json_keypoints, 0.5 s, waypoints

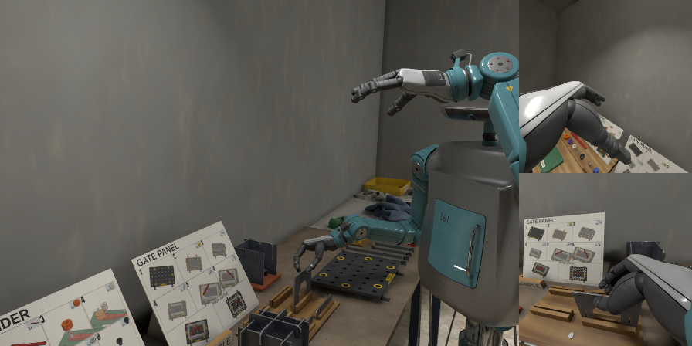R 432 -310 138, 57 45 -69, 65 -76 4, 18, tips 15 30 124, 21 63 125, 4 63 125. L 459 150 671, 47 -73 -49, -88 -36 -30, 96, tips 15 12 123, 21 -106 124, 4 -106 125. Camera 915 992 686, -25 -95 -17, -97 25 1
{"right": {"points": [363.9, -363.8, 221.3, 419.7, -295.7, 137.5, 444.1, -324.4, 139.0], "thumb": [15.4, 30.3, 124.1], "index": [20.6, 62.7, 125.2], "middle": [3.7, 63.3, 125.2]}, "left": {"points": [402.6, 237.4, 729.9, 408.0, 128.4, 653.3, 510.2, 170.6, 688.4], "thumb": [15.1, 11.9, 123.1], "index": [21.2, -105.6, 124.3], "middle": [4.1, -106.1, 125.3]}}

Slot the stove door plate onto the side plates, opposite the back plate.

{"right": {"points": [363.6, -363.6, 199.3, 423.5, -300.4, 115.8, 440.2, -320.2, 116.7], "thumb": [15.5, 36.0, 124.1], "index": [20.6, 55.9, 125.3], "middle": [3.7, 55.8, 125.3]}, "left": {"points": [403.1, 237.0, 729.6, 408.7, 128.0, 653.1, 510.8, 170.3, 688.1]}}
